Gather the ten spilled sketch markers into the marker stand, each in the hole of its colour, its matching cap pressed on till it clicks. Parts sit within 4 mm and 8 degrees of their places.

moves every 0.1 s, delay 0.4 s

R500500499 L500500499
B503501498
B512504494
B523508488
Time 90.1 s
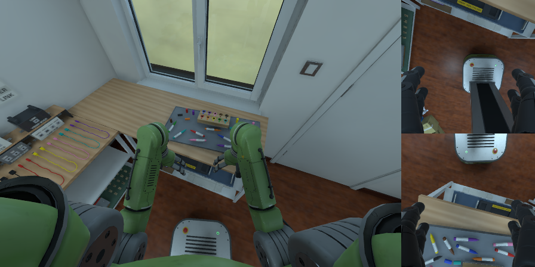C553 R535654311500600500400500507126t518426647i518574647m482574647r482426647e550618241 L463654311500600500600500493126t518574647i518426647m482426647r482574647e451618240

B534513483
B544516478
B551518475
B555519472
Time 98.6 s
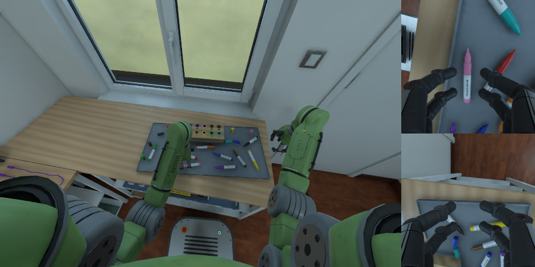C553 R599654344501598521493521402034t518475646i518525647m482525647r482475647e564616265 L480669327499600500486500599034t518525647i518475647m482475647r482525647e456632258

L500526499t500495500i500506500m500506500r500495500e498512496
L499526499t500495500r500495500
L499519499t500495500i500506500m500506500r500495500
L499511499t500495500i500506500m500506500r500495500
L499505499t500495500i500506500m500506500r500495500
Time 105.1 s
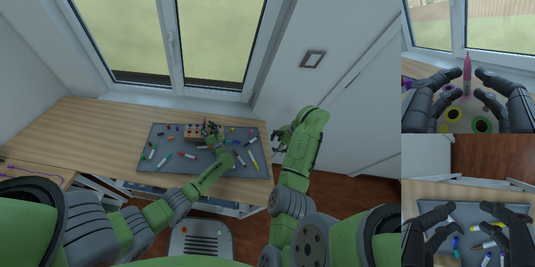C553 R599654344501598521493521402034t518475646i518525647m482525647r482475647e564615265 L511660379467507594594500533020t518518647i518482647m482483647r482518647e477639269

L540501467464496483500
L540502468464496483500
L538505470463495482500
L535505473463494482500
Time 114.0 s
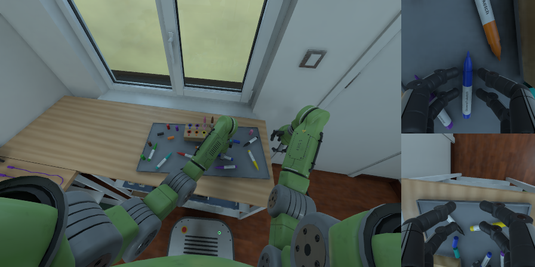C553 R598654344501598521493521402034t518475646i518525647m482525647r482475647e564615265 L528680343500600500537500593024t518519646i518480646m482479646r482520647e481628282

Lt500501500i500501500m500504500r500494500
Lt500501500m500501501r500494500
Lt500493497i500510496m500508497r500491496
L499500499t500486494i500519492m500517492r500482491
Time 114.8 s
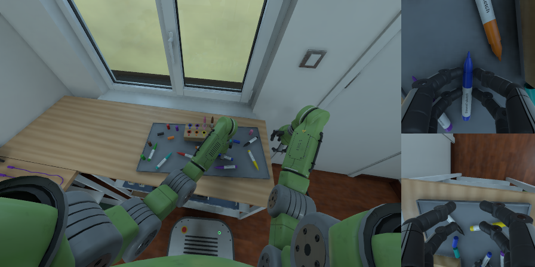C553 R598654344501598521493521402034t518475646i518525647m482525647r482475647e564615265 L528680343500600500537500593011t518513646i518485647m482485647r482512647e481629282

L483462515516508514500
L476465521523513521500
L472469525526515525500
L469473528526514526500
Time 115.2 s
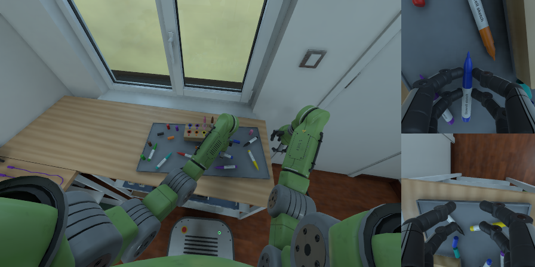C553 R598654344501598521493521402034t518475646i518525647m482525647r482475647e564615265 L526673344497600503539498592009t518512646i518486646m482486646r482511646e481627282

L467477530526514525500
L465480532526514524500
L464483534526514524500
L464486534527514525500
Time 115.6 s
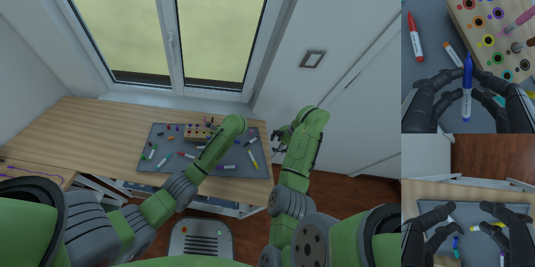C553 R598654344501598521493521402034t518475646i518525647m482525647r482475647e564615265 L514657357469585542560483578009t518512646i518486646m482486646r482511646e482625276

L464490535528515526500
L465495534528515526500
L470500530525514523500
L477506525520512518500
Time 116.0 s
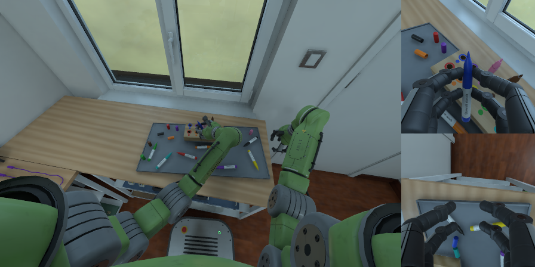C553 R598654344501598521493521402034t518475646i518525647m482525647r482475647e564615265 L501650370458555572578482560009t518512646i518486646m482486646r482511646e477631271

L484510519513508511500
L490511514506504505500
L495507507
hold
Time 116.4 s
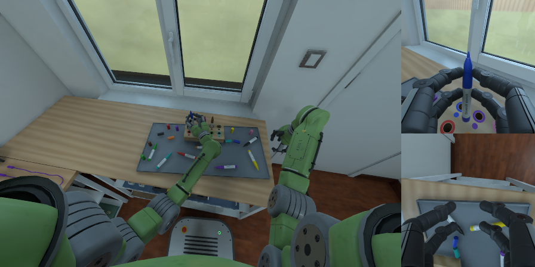C553 R599654344501598521493521402034t518475646i518525647m482525647r482475647e564615265 L487647385463510592592494538009t518512646i518486646m482486646r482511646e467640264

hold
hold
L499502499501501501500
L499506499
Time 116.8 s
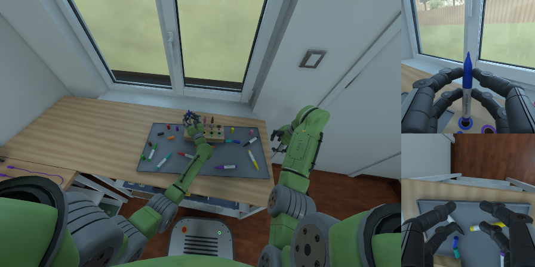C553 R599654344501598521493521402034t518475646i518525647m482525647r482475647e564615265 L484650390467500594594498533009t518512646i518486646m482486646r482511646e464643265

L499509499501500501500
L499511499i500525487r500478489
L499515499
L499519499
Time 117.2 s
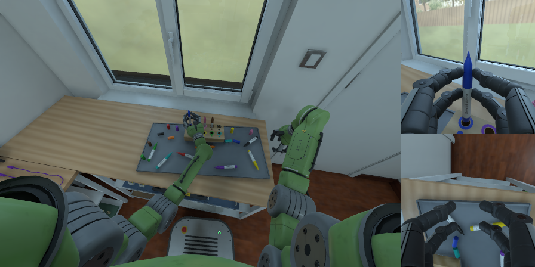C553 R599654344501598521493521402034t518475646i518525647m482525647r482475647e564615265 L484651390468499595595499532009t518512646i518486646m482486646r482511646e464643265

L499516499
L499512499
hold
hold
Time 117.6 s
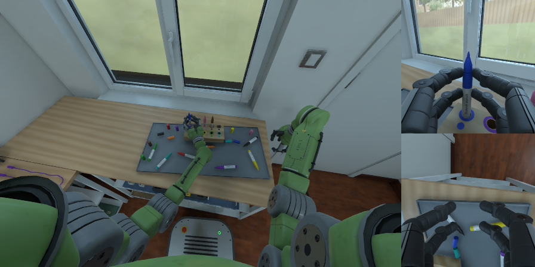C553 R599654344501598521493521402034t518475646i518525647m482525647r482475647e564615265 L484657390468498595595499532009t518512646i518486646m482486646r482511646e464644265

hold
hold
L500500499t500487494i500519491m500518492r500483492
L500501499t500496499i500507498m500506498r500494498
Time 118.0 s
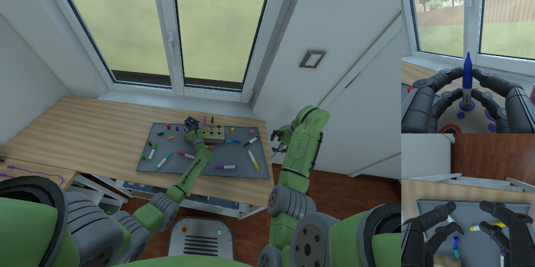C553 R599654344501598521493521402034t518475646i518525647m482525647r482475647e564615265 L484661390468498595595499532009t518512646i518486646m482486646r482511646e465644266

L499500499t500501500i500499500m500499500r500501500
L500498497t500501500i500499500r500501500
L502497489t500502500i500498500m500498500r500501500
L503497481500499499500t500502500i500498500m500498500r500502500
L491498478497494497500t500506500i500495500m500494500r500507500
L474497478495488495500t500511500i500490500m500489500r500512500
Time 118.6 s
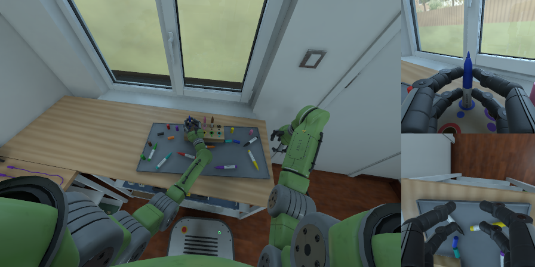C553 R599654344501598521493521402034t518475646i518525647m482525647r482475647e564615265 L484662390468498595595499532011t518513647i518485647m482485646r482513647e465644266

L460497480493484493500m500492500
L452498482493481492500
L448499484492479492500m500498500
L446500485490479491500t500501500
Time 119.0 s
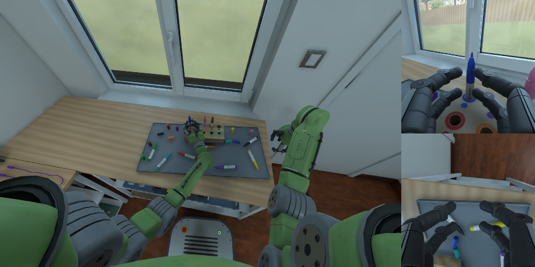C553 R599654344501598521493521402034t518475646i518525647m482525647r482475647e564615265 L482661382462502593592497538020t518518646i518482647m482481646r482517647e462645261

L446499486490479491500r500501500
L446498485490479492500
L446498484490480492500
L447499484491481491500
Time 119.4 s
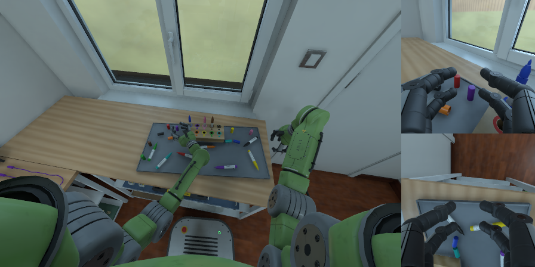C553 R599654344501598521493521402034t518475646i518525647m482525647r482475647e564615265 L464661375443515580581493559035t518526646i518474647m482474646r482525647e460644259

L452500485492483492500
L460501487492485493500
L471503490494489495500
L481505493497493498500
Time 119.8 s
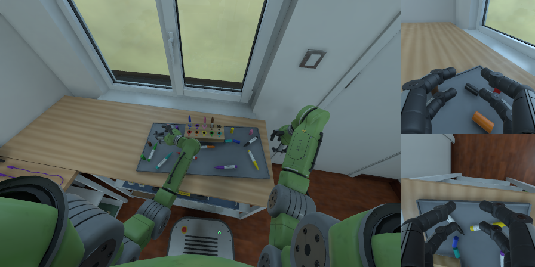C553 R599654344501598521493521402034t518475646i518525647m482525647r482475647e564615265 L441661368426534558560495580036t518526647i518474647m482474646r482526647e458642261

L490503496
hold
hold
hold
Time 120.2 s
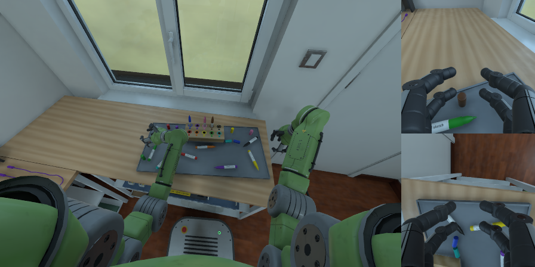C553 R599654344501598521493521402034t518475646i518525647m482525647r482475647e565615265 L424662363420548537542499591036t518526647i518474647m482474646r482526647e457640265

hold
L500500499500500499500
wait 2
L501511499500499500500t500497500i500503500m500502500r500497500
L501522499t500495500i500505500m500505500r500494500
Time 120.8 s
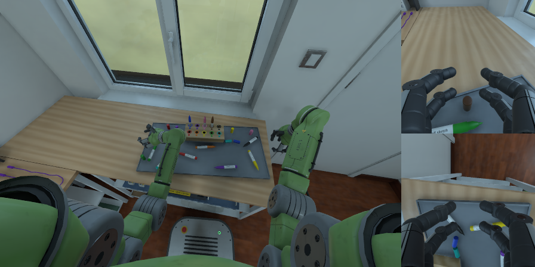C553 R599654344501598521493521402034t518475646i518525647m482525647r482475647e564615265 L422663362419548534539500592036t518526647i518474647m482474646r482526647e456640265

L501523499
L500517500t500495500i500505500m500504500r500494500
L500510499500500500500t500495500i500505500m500505500r500494500
Lt500495500i500505500r500494500
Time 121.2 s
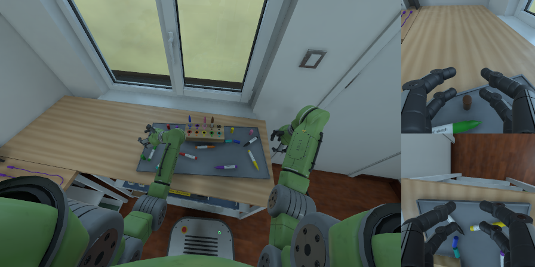C553 R599654344501598521493521402034t518475646i518525647m482525647r482475647e564615265 L422665362419549534538499592035t518526647i518474647m482474646r482526647e456640265

L500501499t500495500i500505500m500504500r500494500
Lt500495500i500505500m500505500r500494500
Lt500495500i500505500r500494500
Lt500495500i500505500m500499500r500499500
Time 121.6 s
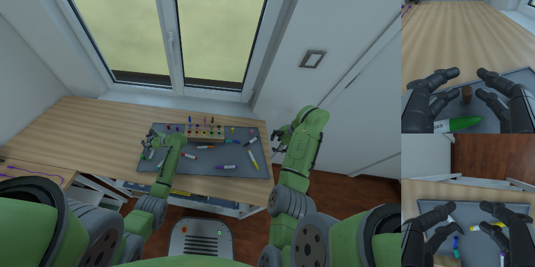C553 R599654344501598521493521402034t518475646i518525647m482525647r482475647e564615265 L422673361419548533538500593023t518519647i518480647m482479646r482519647e456641265

Lt500495500i500505500m500499500
Lt500495500i500505500r500500499
Lt500495500i500505500
Lt500495500i500505500
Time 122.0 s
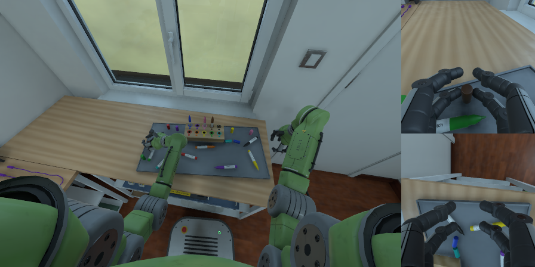C553 R599654344501598521493521402034t518475646i518525647m482525647r482475647e564615265 L422673362419548533538500593011t518513646i518486647m482483647r482514648e456641265

Lt500499500i500502499m500503499r500496499
L499498499t500496497i500508496m500510497r500489496
L499493499t500495497i500509495m500511496r500489496
L502487500500501500500t500498498i500504498m500506498r500495498
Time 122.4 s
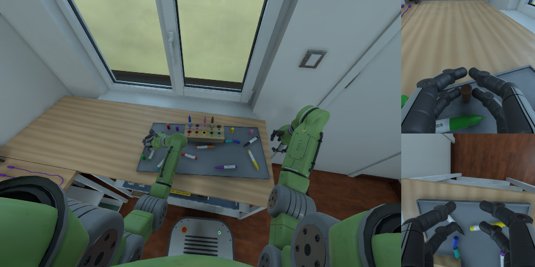C553 R599654344501598521493521402034t518475646i518525647m482525647r482475647e564615265 L422673362419548533538500592000t518507647i518491647m482481647r482514647e456641265

L515482504500504500500t500499499r500495498
L529479508500507500500
L540478512500510500500
L547479514500512500500
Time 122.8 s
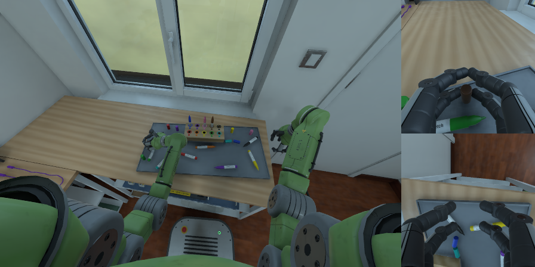C553 R599654344501598521493521402034t518475646i518525647m482525647r482475647e564615265 L422672361419548533538500592000t518506646i518493646m482483647r482512646e456641265

L549481515500512500500
L549481515500512500500
L550481514500513500500
L550482513500513499500
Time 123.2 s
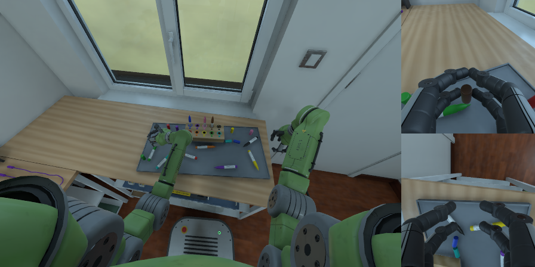C553 R599654344501598521493521402034t518475646i518525647m482525647r482475647e565615265 L433664365423548541547500588000t518507646i518493646m482483646r482513647e459640266

L550482513500513499500
L550482513500514500500
L550481512500514500500
L549480512500513499500
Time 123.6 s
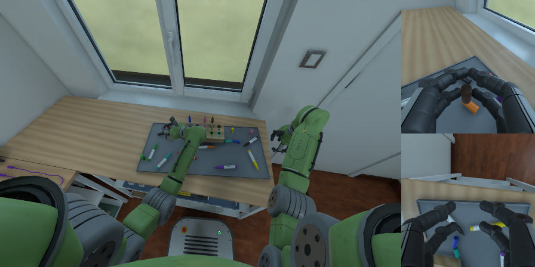C553 R599654344501598521493521402034t518475646i518525647m482525647r482475647e564615265 L455656372431548554562501578000t518507646i518493646m482483646r482513647e464637270

L549479513501513499500
L550481513500514500500
L550482512500514500500
L549482512500514499500
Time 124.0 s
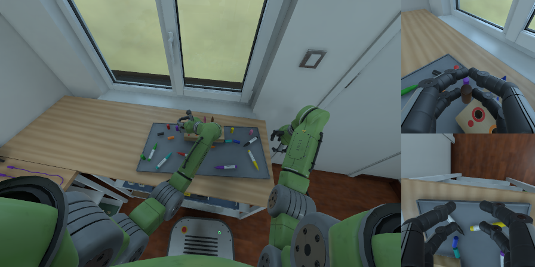C553 R599654344501598521493521402034t518475646i518525647m482525647r482475647e564615265 L478648378443548566576501565000t518507646i518493646m482483646r482513647e471633274

L543485510500512499500
L535488509500510500500
L524494509500508500500
L515500509500506499500
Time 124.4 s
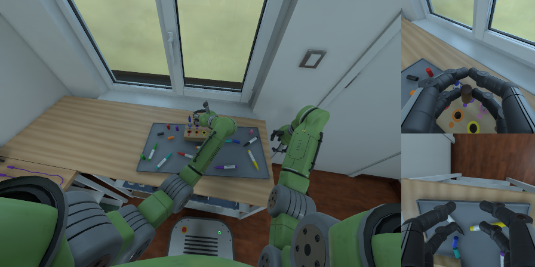C553 R599654344501598521493521402034t518475646i518525647m482525647r482475647e564615265 L500640384457548576587501549000t518507646i518493646m482483646r482513647e479628278

L506502505
hold
hold
hold
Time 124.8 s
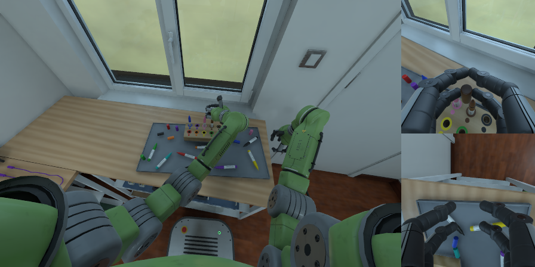C553 R598654344501598521493521402034t518475646i518525647m482525647r482475647e564615265 L516635389468549582593501535000t518507646i518493646m482483646r482513647e486623282

hold
hold
L498499499
hold
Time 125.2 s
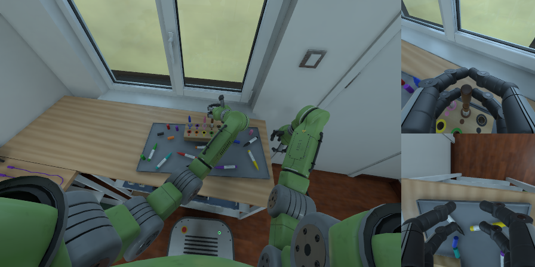C553 R598654344501598521493521402034t518475646i518525647m482525647r482475647e564615265 L518636391471549582594501533000t518507646i518493646m482483647r482513647e486623283

L498499499
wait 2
L499503499
L498507499500501499500
L498512499
L499515499
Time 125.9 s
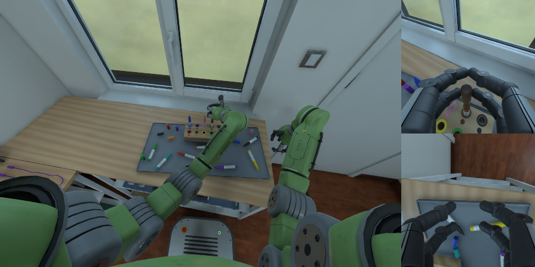C553 R598654344501598521493521402034t518475646i518525647m482525647r482475647e564615265 L518636391471549582594500533000t518507646i518493646m482483646r482513647e486623283

L499516499
L499515499503500501500
L499513496514499504500
L500510493525499507500
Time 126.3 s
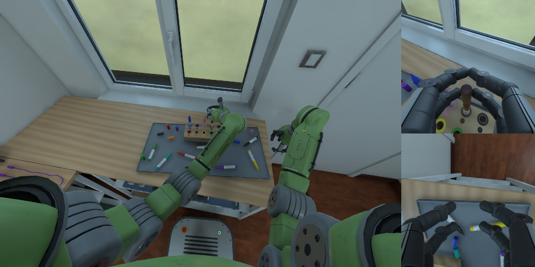C553 R598654344501598521493521402034t518475646i518525647m482525647r482475647e564615265 L517640391472549582595500532000t518507646i518493646m482483646r482513647e485625282

L500509492531499508500
L501511492530500508500
L501513495520501505500
L499517497
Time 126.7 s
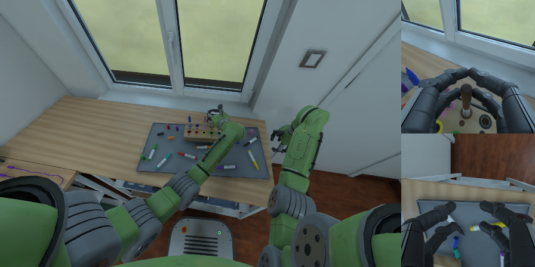C553 R598654344501598521493521402034t518475646i518525647m482525647r482475647e564615265 L517646390469536588594499533000t518507646i518493646m482483646r482513647e484628280

L497517498
L497516498t500495498i500507497m500509497r500491496
L496515498t500489495i500515492m500518493r500482492
L496515499t499484492i500522488m500525489r500475488
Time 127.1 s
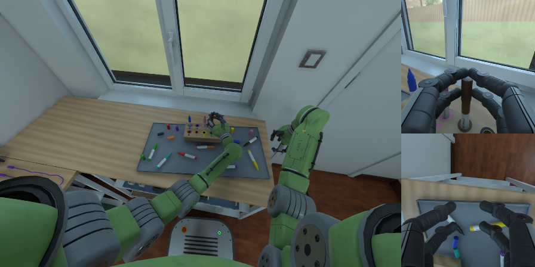C553 R598654344501598521493521402034t518475646i518525647m482525647r482475647e564615265 L518649388468502595595496532000t518507646i518493646m482483646r482513647e484635276

hold
Lr500476488
L495513499t499486492i500520488
L496507499t500494496i500512493m500516493r500485493
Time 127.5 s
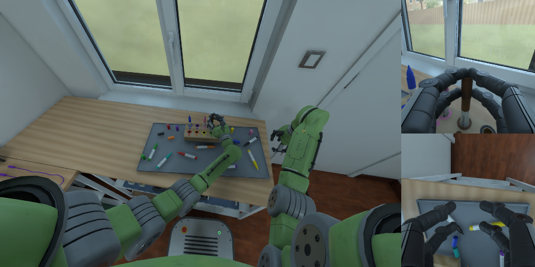C553 R599654345501598521493521402034t518475646i518525647m482525647r482475647e564616267 L518650389468500595595495532000t519506646i518494645m482484646r482512646e484635278

L497500500t500509500i500494499m500502498r500501498
L498497500t500519501i500482501m500492500r500512500
L499496498t499519502i500480502m500490501r500514501
L502496489i500479503m500490501r500513501
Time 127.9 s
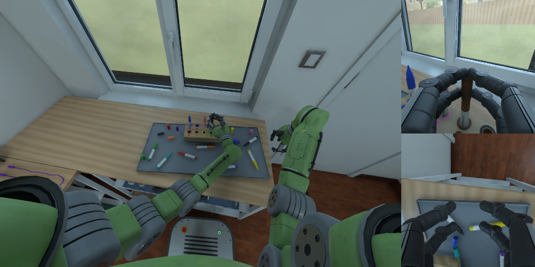C553 R598654345501598521493521402034t518475646i518525647m482525647r482475647e564616267 L518650389468500595595496532000t519505645i518494645m482484646r482512646e484635277

L502496480501498498500i500484502r500506501
L491495478503493489500t500501500i500495501m500499500
L477495481506487478500i500501500m500501500
L467498486510482470500m500502500
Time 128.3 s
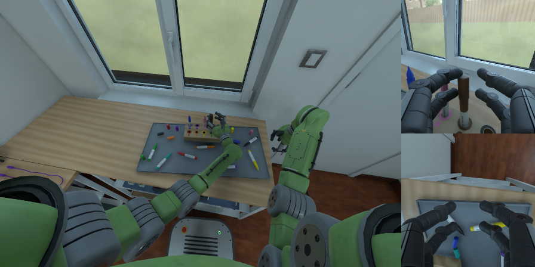C553 R598654344501598520493520402034t518475646i518525647m482525647r482475647e564615265 L518649387468502595595496532026t519523647i518480646m482476646r482522646e484635275

R498500501500501500500 L462500490513479466500
R496500503499510501500 L460501492514477465500i500502500
R492501505499521503500 L460500492516476466500
R488503509498532505500 L460500492516476466500
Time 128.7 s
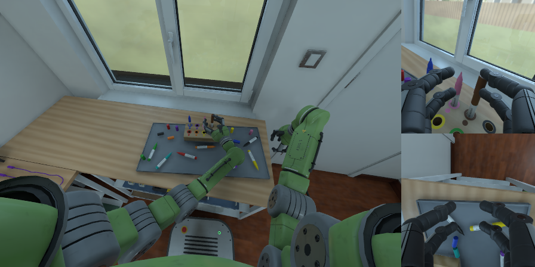C553 R598654344501598521493521402034t518475646i518525647m482525647r482475647e564615265 L513648379457505590587474543037t518525647i518472647m482473647r482526647e482637272

R485506512498539505500 L459500492516475467500
R484507513498543505500 L459501493516474467500
R484508512498543505500 L460501493515473468500
R485508512498543505500 L460501494515473468500
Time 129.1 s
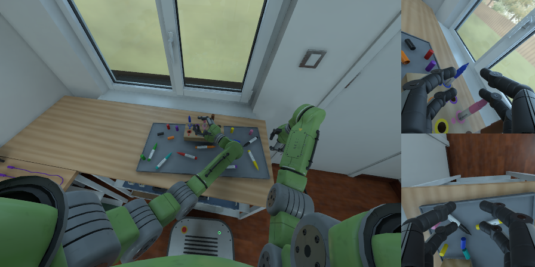C553 R596654346502598519472519406034t518475646i518525647m482525647r482475647e564616267 L496649375434514574545429554034t518525647i518475647m482474647r482526647e482636274

R485508511498543505500 L461501494515472469500
R484507511499544505500 L462502494515471470500
R484507511499543504500 L464501494515471471500
R484507512499543504500 L463500494516470472500
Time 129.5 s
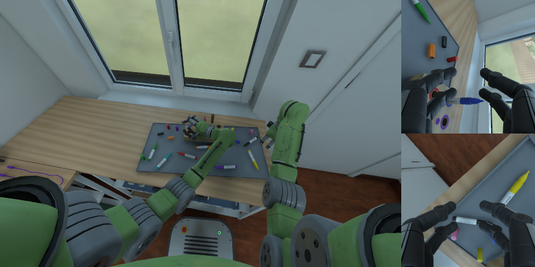C553 R590658351505599513421512440034t518475646i518525647m482525647r482475647e563618272 L479650371422535552487410541034t518525647i518475647m482475647r482526647e480635278

R484507512499543504500 L463500494516470473500
R484508511498544504500 L463500493515469474500
R484509510498543503500 L462499492514469474500
R486508509499538503500 L462499492514468474500
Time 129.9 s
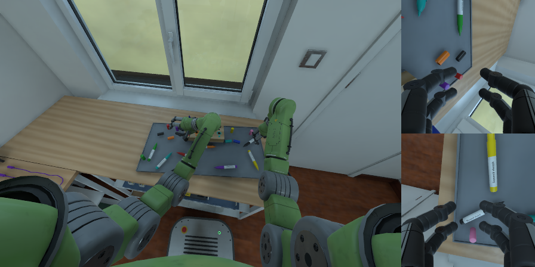C553 R584662356505600507400505500034t518475646i518525647m482525647r482475647e562620279 L463652368426560531438422504034t518525647i518475647m482475647r482526647e474634283

R489506507499532502500 L463500491514468474500
R492507504499524502500 L464499490513468474500
R494508503500516502500 L464499489512469474500
R497505501500508501500 L465498489511469474500
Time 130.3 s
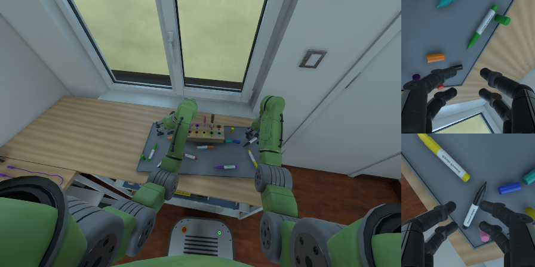C553 R577666361503600502420501560034t518475646i518525647m482525647r482475647e561621286 L448653365444581516422455456034t518525647i518475647m482475647r482526647e465633286

L466498488510469474500
L469498489509472477500
L474499490507476481500
L480500493505481486500
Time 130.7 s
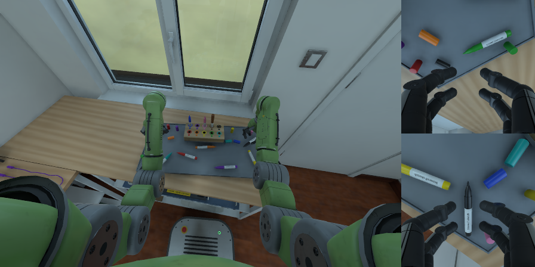C553 R574669363500600500443500582034t518475646i518525647m482525647r482475647e560623289 L434653361472595513443495418034t518525647i518475647m482475647r482526647e453633287

L486501495503486491500
L492501497501492496500
hold
L500499499500500500500
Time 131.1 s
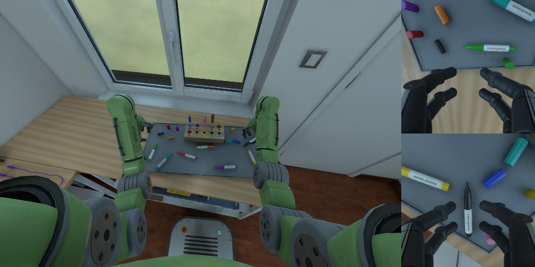C553 R574669364500600500443500582034t518475646i518525647m482525647r482475647e560623289 L422653358498598519482518403034t518525647i518475647m482475647r482526647e442632283

Le503487492
hold
hold
R500513499t500502500i500497500m500497500r500503500
R501525499501500500500t500505500i500495500m500495500r500505500
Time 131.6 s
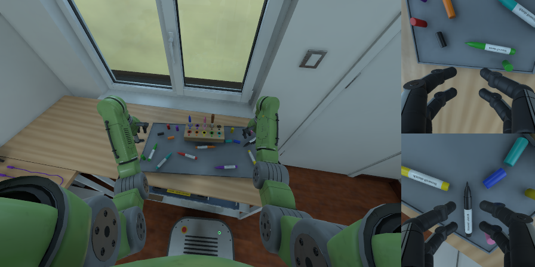C553 R574669364500600500443500582034t518475646i518525647m482525647r482475647e560623289 L419653357502598521493521402034t518525647i518475647m482475647r482526647e439633282

R501526499i500495500m500495500r500505500
R501519499t500504500i500495500m500495500r500506500
R500511499t500504500i500495500m500495500r500506500
R500505499t500504500i500495500m500495500r500506500
Rt500504500i500495500m500495500r500506500
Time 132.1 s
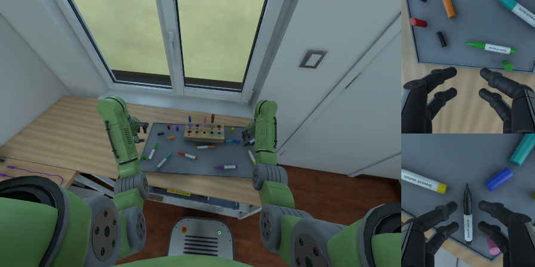C553 R575676364500600500443500582028t518478646i518522647m482522647r482478647e560625289 L419653357502598521493521402034t518525647i518475647m482475647r482526647e439633282

Rt500504501i500494500m500494500
Rt500504500i500494500m500494500r500507499
Rt500505500i500494500m500494500r500507499
Rt500502499i500498499m500498499r500503499
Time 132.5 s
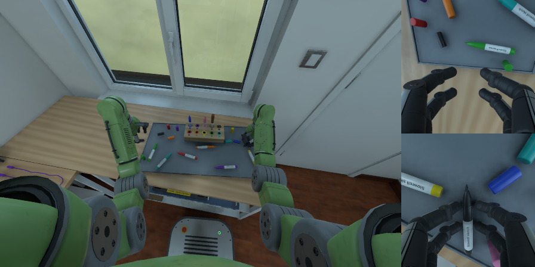C553 R575680364500600501443500582017t518483646i518517647m482516647r482482647e560627288 L419653357502598521493521402034t518525647i518475647m482475647r482526647e439633282

Rt500508497i500490496m500490496r500512496
R500501499t500514494i500481491m500481491r500521491
R500495499t500519491i500474487m500475487r500527487
R499488499500498499500
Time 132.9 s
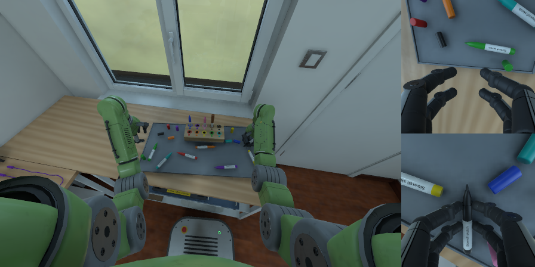C553 R575680364500600501443500582012t518485647i518513647m482513648r482484648e560627288 L419653357502598521493521402034t518525647i518475647m482475647r482526647e439633282

R495482502500489492500t500517492
R490480504499479483500
R486482505498472476500
R484485506497469473500
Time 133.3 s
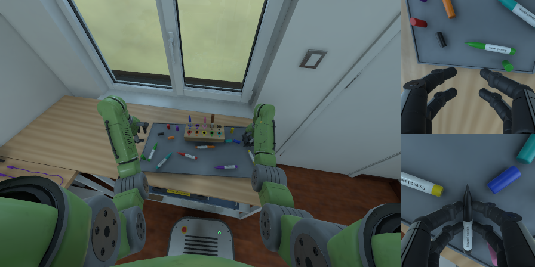C553 R575679364501600500443500582009t518487646i518513647m482512647r482486647e560627288 L419653357502598521493521402034t518525647i518475647m482475647r482526647e439633282

R483488506496468472500
R483489505495468471500
R483489505494467471500
R483490505493467471500
